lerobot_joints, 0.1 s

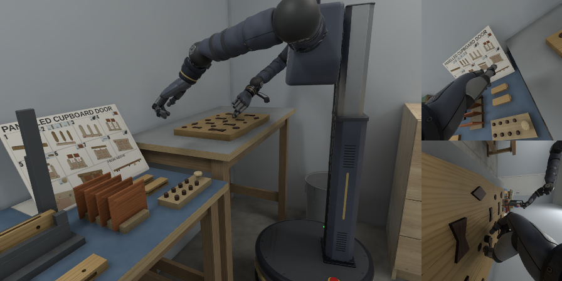R joints 51 73 -92 131 46 -13 -49, 392 -150 884, 68 19 -71, -25 97 2, 18, tips 15 23 124, 16 70 125, 7 43 73, -10 41 63, -21 38 57. L joints 61 89 -72 122 58 -52 44, 467 385 973, 0 0 -100, -100 0 0, 0, tips 64 -96 80, 23 -81 105, 5 -84 111, -13 -78 106, -32 -69 91. Torso joints 724. Base. Camera 92 1173 1133, 30 -91 -27, -95 -30 -5
{"right_j1.pos": 51.5, "right_j2.pos": 73.5, "right_j3.pos": -92.2, "right_j4.pos": 130.6, "right_j5.pos": 46.3, "right_j6.pos": -12.7, "right_j7.pos": -48.8, "right_grip.pos": 19, "right_thumb_x.pos": 15.0, "right_thumb_y.pos": 23.2, "right_thumb_z.pos": 124.0, "right_index_x.pos": 15.5, "right_index_y.pos": 69.7, "right_index_z.pos": 125.2, "right_middle_x.pos": 6.7, "right_middle_y.pos": 43.0, "right_middle_z.pos": 72.8, "right_ring_x.pos": -9.7, "right_ring_y.pos": 41.2, "right_ring_z.pos": 63.5, "right_little_x.pos": -21.1, "right_little_y.pos": 38.1, "right_little_z.pos": 57.4, "left_j1.pos": 60.9, "left_j2.pos": 88.5, "left_j3.pos": -71.7, "left_j4.pos": 122.2, "left_j5.pos": 58.1, "left_j6.pos": -52.1, "left_j7.pos": 44.5, "left_grip.pos": 0, "left_thumb_x.pos": 64.2, "left_thumb_y.pos": -96.0, "left_thumb_z.pos": 79.7, "left_index_x.pos": 23.2, "left_index_y.pos": -80.6, "left_index_z.pos": 104.8, "left_middle_x.pos": 4.5, "left_middle_y.pos": -84.2, "left_middle_z.pos": 110.8, "left_ring_x.pos": -13.4, "left_ring_y.pos": -78.0, "left_ring_z.pos": 105.9, "left_little_x.pos": -31.5, "left_little_y.pos": -68.6, "left_little_z.pos": 91.1, "t1.pos": 724.3, "forward.pos": 0.0, "left.pos": 0.0, "turn_left.pos": 0.0}

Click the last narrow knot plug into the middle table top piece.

{"right_j1.pos": 51.5, "right_j2.pos": 73.4, "right_j3.pos": -92.1, "right_j4.pos": 130.6, "right_j5.pos": 46.3, "right_j6.pos": -12.8, "right_j7.pos": -48.8, "right_grip.pos": 19, "right_thumb_x.pos": 15.2, "right_thumb_y.pos": 23.2, "right_thumb_z.pos": 123.8, "right_index_x.pos": 14.5, "right_index_y.pos": 70.7, "right_index_z.pos": 125.2, "right_middle_x.pos": 6.7, "right_middle_y.pos": 43.6, "right_middle_z.pos": 73.7, "right_ring_x.pos": -9.7, "right_ring_y.pos": 41.2, "right_ring_z.pos": 65.0, "right_little_x.pos": -21.1, "right_little_y.pos": 38.4, "right_little_z.pos": 58.6, "left_j1.pos": 60.9, "left_j2.pos": 88.5, "left_j3.pos": -71.7, "left_j4.pos": 122.2, "left_j5.pos": 58.2, "left_j6.pos": -52.1, "left_j7.pos": 44.5, "left_grip.pos": 0, "left_thumb_x.pos": 63.6, "left_thumb_y.pos": -96.5, "left_thumb_z.pos": 79.2, "left_index_x.pos": 23.3, "left_index_y.pos": -80.5, "left_index_z.pos": 104.8, "left_middle_x.pos": 4.5, "left_middle_y.pos": -84.2, "left_middle_z.pos": 110.8, "left_ring_x.pos": -13.4, "left_ring_y.pos": -77.9, "left_ring_z.pos": 105.9, "left_little_x.pos": -31.6, "left_little_y.pos": -69.2, "left_little_z.pos": 91.7, "t1.pos": 724.3, "forward.pos": 0.0, "left.pos": 0.0, "turn_left.pos": 0.0}
